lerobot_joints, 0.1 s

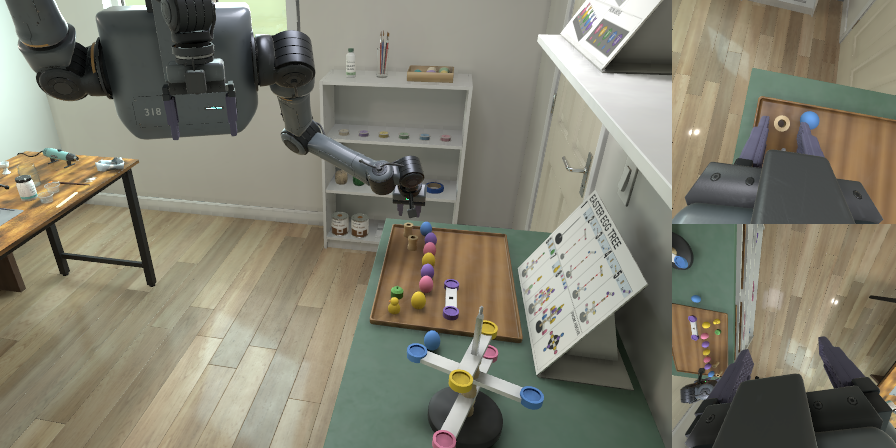R joints 149 3 -108 112 -50 49 -153, 316 55 522, 0 0 -100, 0 -100 0, 94. L joints -44 2 47 111 43 -96 73, -79 596 99, -49 20 -85, 38 93 0, 41. Torso joints 687. Base. Camera 1252 144 816, -87 14 -48, 17 99 -1
{"right_j1.pos": 149.4, "right_j2.pos": 3.4, "right_j3.pos": -107.9, "right_j4.pos": 111.9, "right_j5.pos": -50.0, "right_j6.pos": 49.2, "right_j7.pos": -152.8, "right_grip.pos": 100, "left_j1.pos": -44.3, "left_j2.pos": 2.1, "left_j3.pos": 47.1, "left_j4.pos": 110.7, "left_j5.pos": 43.3, "left_j6.pos": -95.8, "left_j7.pos": 72.8, "left_grip.pos": 44, "t1.pos": 687.0, "forward.pos": 0.0, "left.pos": 0.0, "turn_left.pos": 0.0}

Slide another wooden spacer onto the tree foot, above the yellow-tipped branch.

{"right_j1.pos": 149.4, "right_j2.pos": 3.4, "right_j3.pos": -107.9, "right_j4.pos": 111.9, "right_j5.pos": -50.0, "right_j6.pos": 49.2, "right_j7.pos": -152.8, "right_grip.pos": 100, "left_j1.pos": -43.4, "left_j2.pos": 1.5, "left_j3.pos": 47.3, "left_j4.pos": 109.5, "left_j5.pos": 43.2, "left_j6.pos": -94.4, "left_j7.pos": 72.2, "left_grip.pos": 44, "t1.pos": 687.0, "forward.pos": 0.1, "left.pos": 0.0, "turn_left.pos": 0.0}
